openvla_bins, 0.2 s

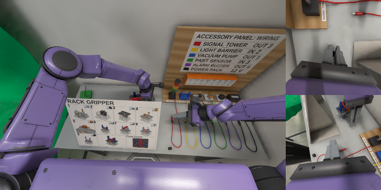R 169 111 582, -69 24 69, 24 -82 52, 0. L 61 36 732, 33 58 74, -25 81 -53, 12. Base. Head 1 58. Camera 1537, 0 -54 -84

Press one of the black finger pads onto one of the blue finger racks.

128 128 128 128 128 128 1 110 99 123 128 114 106 0 128 128 128 128 128
